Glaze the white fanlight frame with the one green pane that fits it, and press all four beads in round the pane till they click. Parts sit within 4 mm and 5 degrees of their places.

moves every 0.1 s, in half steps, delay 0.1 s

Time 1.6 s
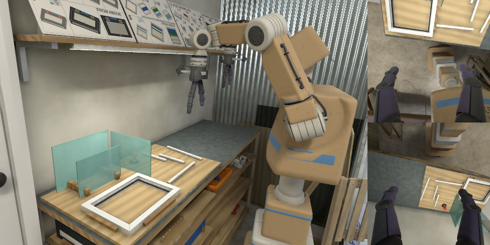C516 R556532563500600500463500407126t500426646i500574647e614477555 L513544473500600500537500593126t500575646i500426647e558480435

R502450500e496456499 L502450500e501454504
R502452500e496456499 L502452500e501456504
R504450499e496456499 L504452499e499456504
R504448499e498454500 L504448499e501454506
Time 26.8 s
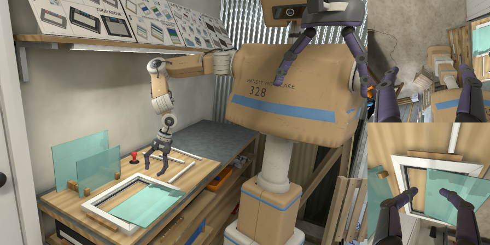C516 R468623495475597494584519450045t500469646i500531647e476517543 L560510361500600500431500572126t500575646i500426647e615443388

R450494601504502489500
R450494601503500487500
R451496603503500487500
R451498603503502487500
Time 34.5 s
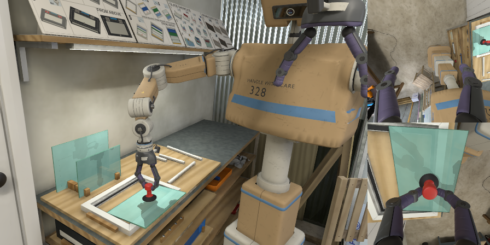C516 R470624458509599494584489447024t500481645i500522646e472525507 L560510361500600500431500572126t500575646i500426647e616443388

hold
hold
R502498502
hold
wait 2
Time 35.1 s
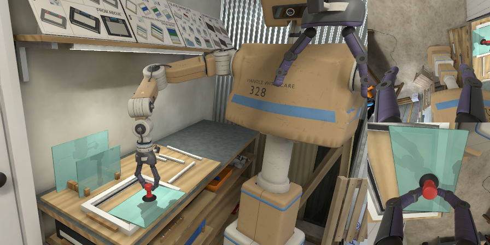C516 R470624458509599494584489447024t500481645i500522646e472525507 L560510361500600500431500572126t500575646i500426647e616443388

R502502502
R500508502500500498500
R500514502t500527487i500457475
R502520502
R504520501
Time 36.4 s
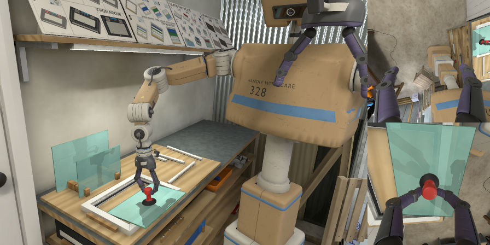C516 R470629458508600495585491448024t500481645i500521645e472526504 L560511361500600500431500572126t500575646i500426647e615444388

R497474505507498515500
R477478517
R459486527503500503500
R446492536
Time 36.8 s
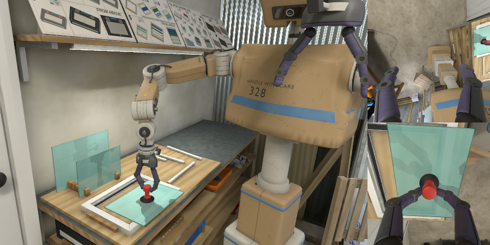C516 R466626460501600499586499448024t500480646i500521646e472524505 L560510361500600500431500572126t500575646i500426647e616443388

R446490534
R459494527
R471500519
R488506511
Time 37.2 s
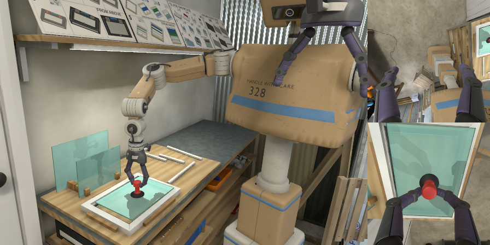C516 R456626467501600500586499448024t500480646i500521645e471524508 L560510361500600500431500572126t500575646i500426647e616443388

R498504502
R504500501
hold
hold
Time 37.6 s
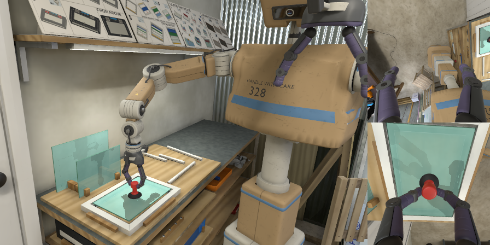C516 R455628468501600500586499448024t500480646i500521645e472525508 L560510361500600500431500572126t500575646i500426647e616443388

hold
hold
hold
R504494499500500502500
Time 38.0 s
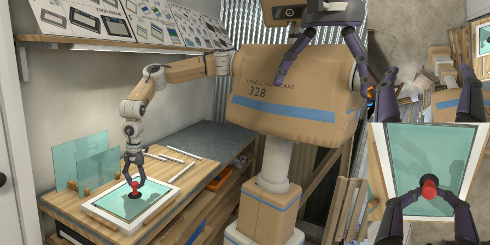C516 R455628468501600500586499448024t500480646i500521645e472525508 L560510361500600500431500572126t500575646i500426647e616443388

R504496499
R504500501502500502500
R504502501
R504504501500498502500
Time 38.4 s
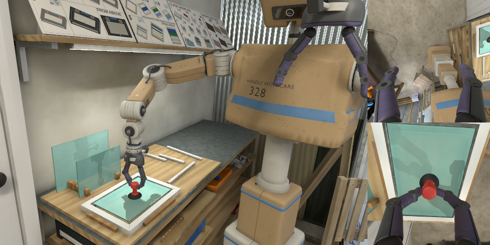C516 R455629468500600501586501448024t500480646i500521645e472526507 L560510361500600500431500572126t500575646i500426647e616443388

R504504499
R504504499500500502500
R504502499
R502500502
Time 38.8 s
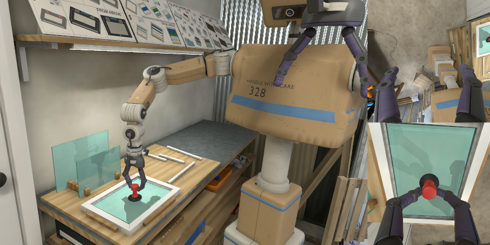C516 R455632468499600501586501449024t500480646i500521645e472527506 L560510361500600500431500572126t500575646i500426647e616443388

R502500502
hold
hold
R506500499503500505500
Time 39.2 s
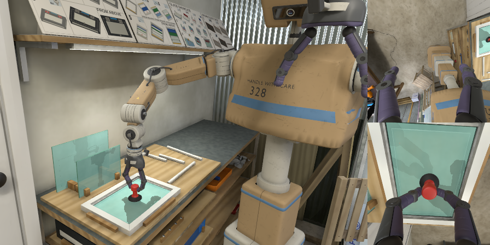C516 R455632468499600501586501449024t500481645i500521645e472527506 L560510361500600500431500572126t500575646i500426647e615444388

R510500498506500511500
R517502494512500520500t500529485i500459476
R522502489516500527500
R524504489519500531500i500461479
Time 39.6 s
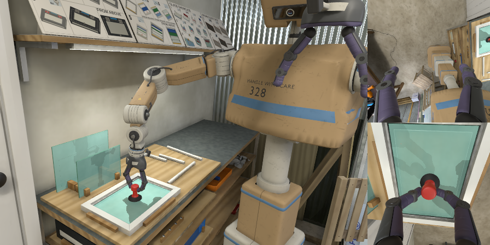C516 R456632467489599507585513449024t500479646i500519644e473528502 L560510361500600500431500572126t500575646i500426647e615444388

R526504488519500531500i500463481
R526504486519500531500i500466483
R528504486519500529500t500536483i500469486e539526418
R526504486515500523500i500472488
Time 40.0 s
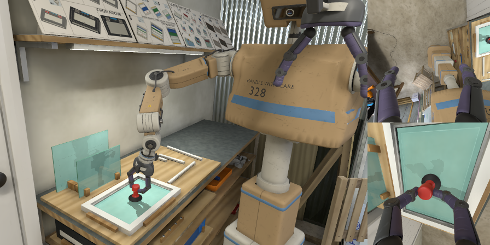C516 R458632466469593520580537452023t500472648i500513641e478531489 L560510361500600500431500572126t500575646i500426647e616443388

R524502489510498518500
Rt500540481i500476490
Ri500472486
R515502493502500502500
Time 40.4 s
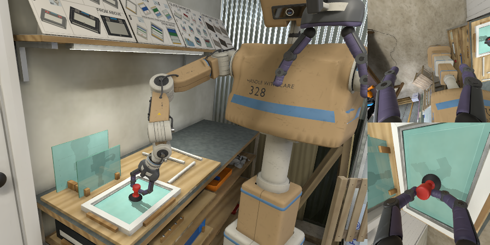C516 R459632465460588525576547455023t500471648i500511640e481533484 L560510361500600500431500572126t500575646i500426647e616443388

hold
Ri500469483
R506506501
R508500500
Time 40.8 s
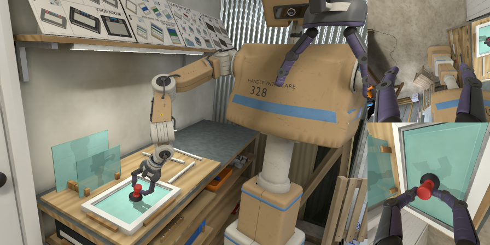C516 R460632464458587526575549456023t500472647i500512642e482533482 L560511361500600500431500572126t500575646i500426647e615443388

R507492503
R503478514498500498500
R496468529497500497500t500535484i500466480e475470528
R488466558497500495500t500531486i500462477e462456553
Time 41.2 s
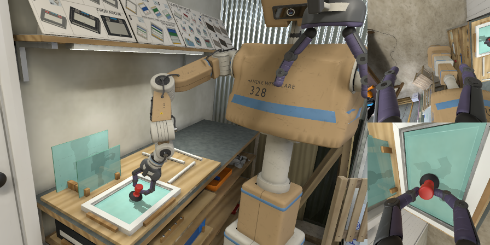C516 R461629465459588525575548455024t500478646i500518645e479530486 L560511361500600500431500572126t500575646i500426647e616443388

R481476584496500493500t500529487i500460475e458458581
R476484607494502491500e461470613
R474488614494502491500i500459474e471478629
R474492616494500491500e484478632
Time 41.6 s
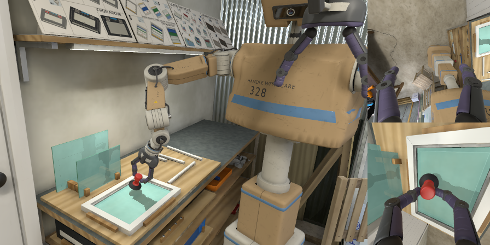C516 R456625483464591522578542453024t500478646i500518645e471523507 L560510361500600500431500572126t500575646i500426647e616443388

R476496616494500491500
R476500616494500491500
R476502616494500491500
R476504614492500491500
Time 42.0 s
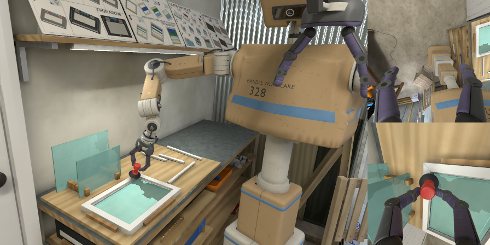C516 R451625506470594518580535452024t500478646i500518645e473519534 L560510361500600500431500572126t500575646i500426647e616444388

R476504614492500491500t500529488i500459473
R474506614492500490500
R473508612492498490500i500459472
R473508612492498491500
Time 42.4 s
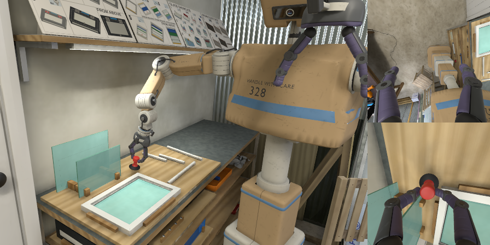C516 R445627530477596513582526450024t500477646i500517645e480516552 L560510361500600500431500572126t500575646i500426647e615444388

R475508610494500491500
R477512603494500491500
R479516584494500493500
R487518552497500497500
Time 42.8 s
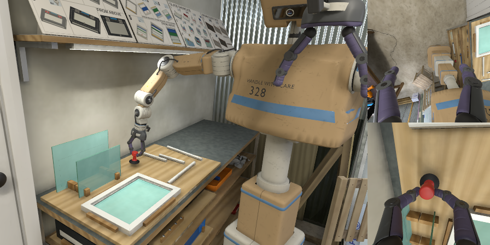C516 R440631551484598508584518449024t500476647i500516644e483517557 L560510361500600500431500572126t500575646i500426647e615444388

R496518528498500498500
R502514508
R503508503
R504502499
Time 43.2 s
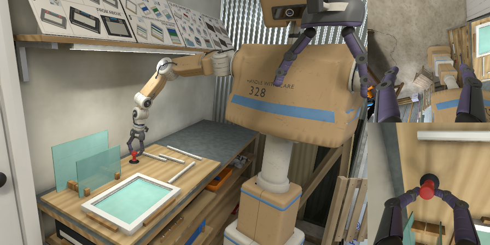C516 R438635557485599506585516449024t500476647i500516644e482520554 L560511361500600500431500572126t500575646i500426647e615444388

hold
hold
hold
Rt500517495i500478490
Rt500500499i500499500
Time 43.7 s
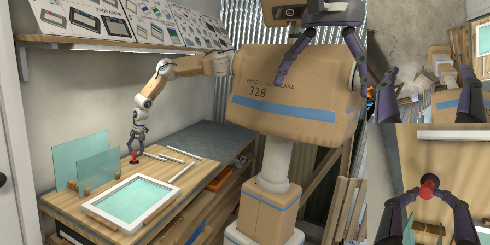C516 R439635557485599506585516449025t500474647i500516643e482520554 L560510361500600500431500572126t500575646i500426647e615444388

Rt500498500i500502501
Rt500497499i500504500
Rt500494499i500510501
Ri500513502
R502496500t500498499i500509502
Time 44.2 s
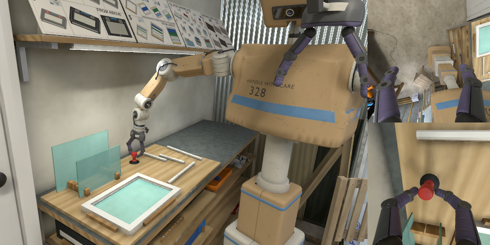C516 R439635557485599506585516449041t500467646i500525645e482520554 L560510361500600500431500572126t500575646i500426647e615444388

Rt500501500i500505502
hold
Rt500501500
R504494499
R504490499
R502478500
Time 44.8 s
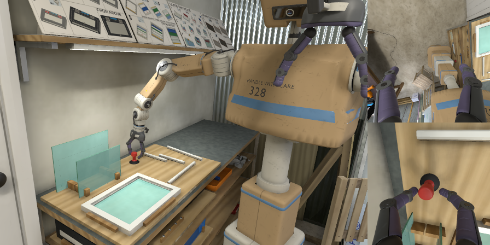C516 R439635557485599506584516449045t500469646i500530647e483519555 L560510361500600500431500572126t500575646i500426647e615444388

R502462502
R504456501
R504462499
R504476499
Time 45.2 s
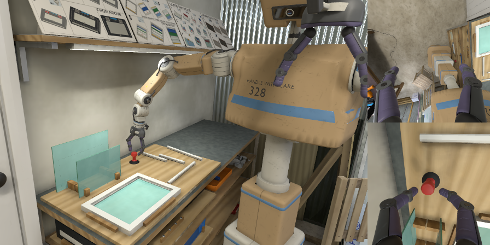C516 R439629557485599506584516449045t500469646i500530647e485515559 L560510361500600500431500572126t500575646i500426647e615444388

hold
R502494500
hold
hold
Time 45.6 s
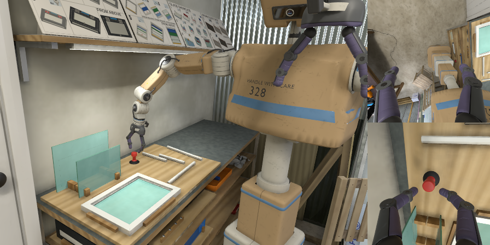C516 R438627557485599506585516449045t500469646i500530647e485515560 L560510361500600500431500572126t500575646i500426647e615444388

R513496495500500498500t500511500i500490500
R528496490497500495500t500508498i500489497
R549496479494500491500t500503500i500496500
R567500471493500485500t500502500i500498500
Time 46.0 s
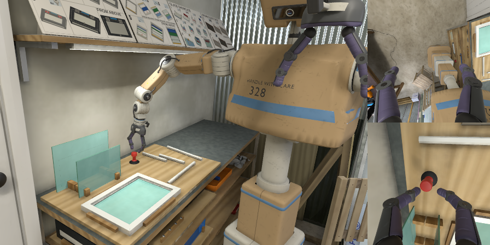C516 R442627555487599505585513449028t500477645i500522645e487514561 L560510361500600500431500572126t500575646i500426647e615444388

R587504465490498482500t500513497i500483495
R600510460487498478500t500504500i500497500
R606516459487498476500t500508498i500489497
R605518457486498474500t500495502i500507503
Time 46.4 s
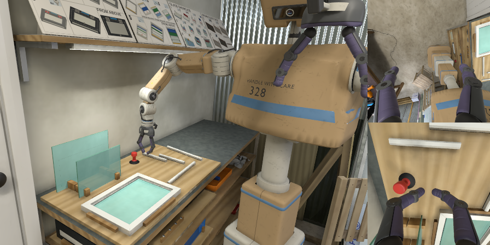C516 R460629548500600498586499449014t500483645i500514644e489513564 L560510361500600500431500572126t500575646i500426647e615444388

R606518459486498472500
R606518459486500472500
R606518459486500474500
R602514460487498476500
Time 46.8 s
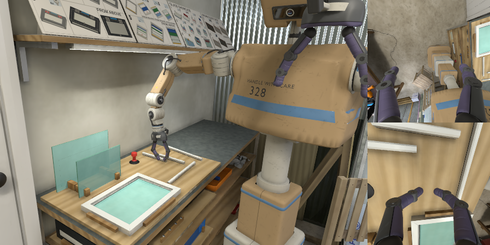C516 R482633539519598489584478451023t500480646i500519646e488515563 L560510361500600500431500572126t500575646i500426647e615444388

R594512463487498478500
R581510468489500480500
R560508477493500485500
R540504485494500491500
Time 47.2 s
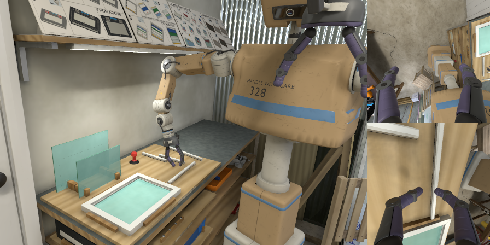C516 R500636531533593482580462454024t500479646i500520646e486518560 L560510361500600500431500572126t500575646i500426647e615444388

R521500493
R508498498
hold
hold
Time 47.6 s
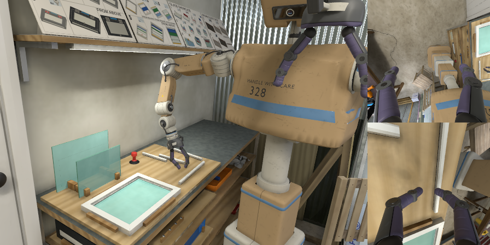C516 R503637530535591480579459454024t500479646i500520646e486519560 L560510361500600500431500572126t500575646i500426647e615444388

hold
R513496501
R527494502
R548494504500498500500
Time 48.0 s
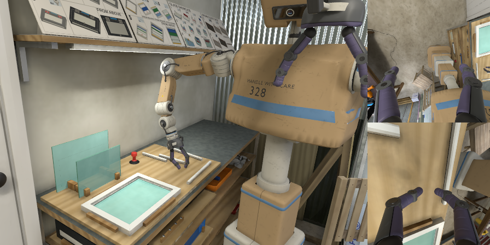C516 R504637530535591480579459455024t500479646i500520646e487519561 L560510361500600500431500572126t500575646i500426647e615444388

R567494506
R575496506
R573498507
R557500506
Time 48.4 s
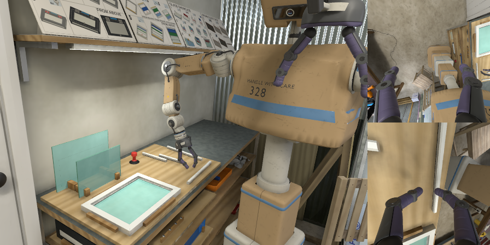C516 R517636531536591480580459455024t500479646i500520646e488519562 L560510361500600500431500572126t500575646i500426647e615444388

R538500504500498500500
R521500502
hold
hold
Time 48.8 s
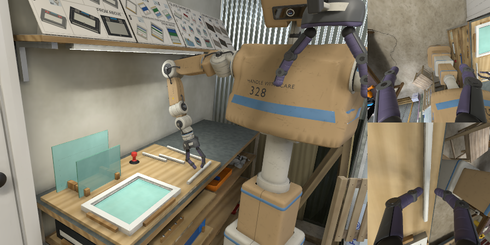C516 R524637532536591481580459456024t500479646i500520646e488520562 L560510361500600500431500572126t500575646i500426647e615444388

hold
R507502503
R511510504e504512501
R513520505
R514524507500502500500
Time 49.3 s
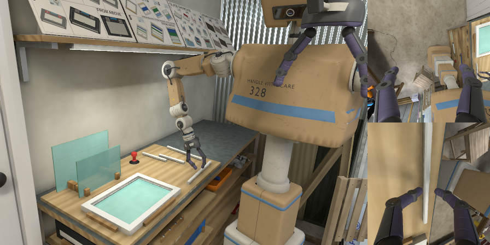C516 R525639532536591481580459456024t500479646i500520646e489522562 L560510361500600500431500572126t500575646i500426647e615444388

R506520501
R504512501
R504506499
hold
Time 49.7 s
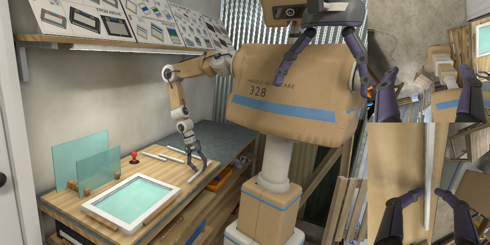C516 R526642533536591480580459455021t500482645i500520646e488525560 L560510361500600500431500572126t500575646i500426647e615444388

hold
Rt500496502
Rt500501502i500495500
hold
Rt500502501i500495500
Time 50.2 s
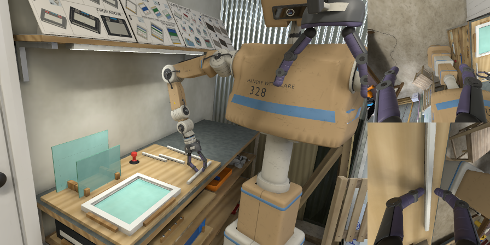C516 R526643533535592480580460455016t500484645i500518647e488525560 L560511361500600500431500572126t500575646i500426647e615444388

Rt500503501i500495500
Rt500503501i500495500
Rt500499500i500498499
Rt500503498i500490495
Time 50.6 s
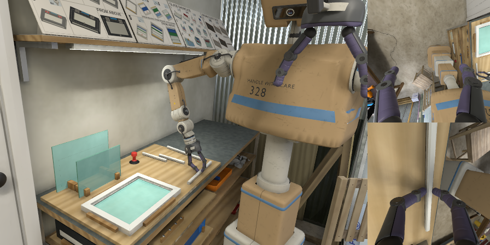C516 R526643533535591480580459455009t500488646i500514647e488525560 L560510361500600500431500572126t500575646i500426647e615444388

Rt500510495i500481491
Rt500514494i500477489
Ri500479490
R502500500i500479490
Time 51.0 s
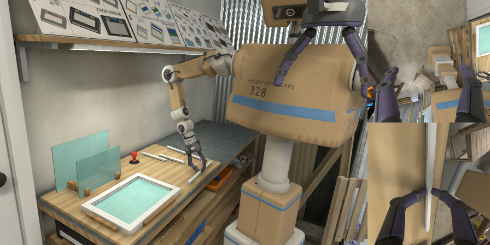C516 R526643533536591480580459455007t500489645i500512646e488526560 L560510361500600500431500572126t500575646i500426647e615444388

Rt500513494
Ri500478490
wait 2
R500494498
R497488495
R490478482
R479470468
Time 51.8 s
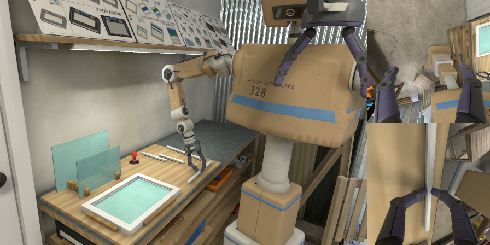C516 R525642532536591480580459455006t500489645i500512646e488524561 L560510361500600500431500572126t500575646i500426647e615444388

R464468448
R453470434498502500500
R444476420
R438482413
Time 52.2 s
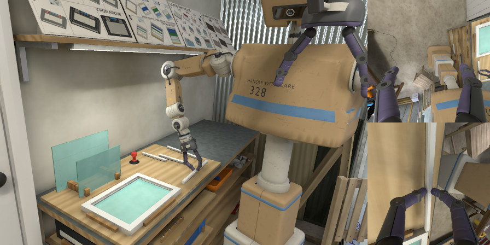C516 R517636521535591479579459455006t500489645i500512646e486522559 L560510361500600500431500572126t500575646i500426647e615444388

R436486412
R435488410
R438492411498502502500
R437494409e470516435
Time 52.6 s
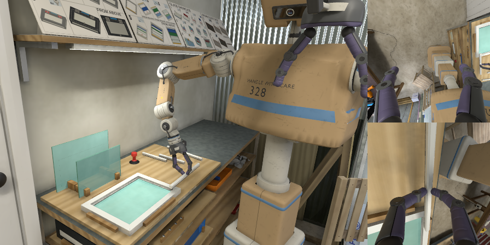C516 R503634503535591479579459455006t500489645i500512646e481526550 L560511361500600500431500572126t500575646i500426647e615444388

R438492411
R436490412498502502500
R436492414
R436494414
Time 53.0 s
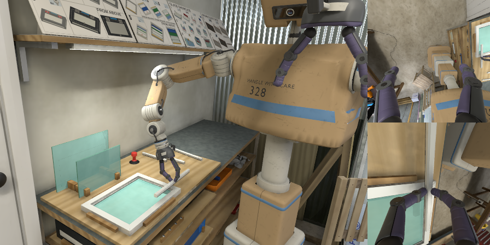C516 R490633484534591477579459454006t500489645i500512646e476529536 L560511361500600500431500572126t500575646i500426647e615443388

R438496411
R438498411500502502500
R447502424
R455504434498502502500
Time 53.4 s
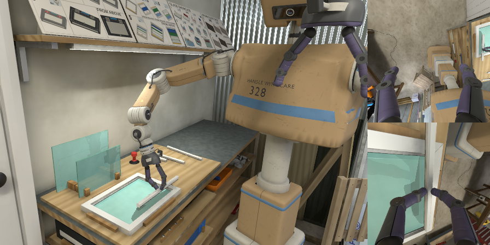C516 R476633467534591477578459453006t500489645i500512646e474532517 L560510361500600500431500572126t500575646i500426647e616443388

R469504453
R481502471
R494500489
R499498496
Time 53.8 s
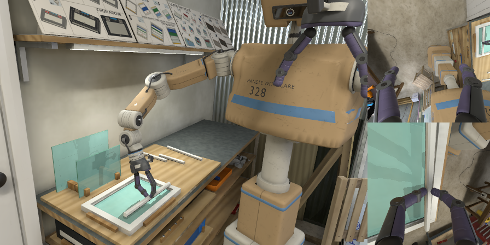C516 R470634458533591476578459453006t500489645i500512646e475534508 L560510361500600500431500572126t500575646i500426647e616443388

hold
hold
R506498499
R511502496498500502500
R517508494
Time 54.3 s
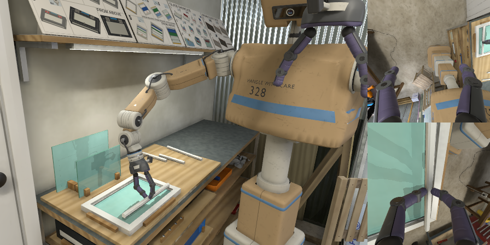C516 R470635457533591476579459453006t500489645i500512646e475534508 L560510361500600500431500572126t500575646i500426647e616443388

R519510494498502502500
R516508499
R513502503
R509502504502500500500
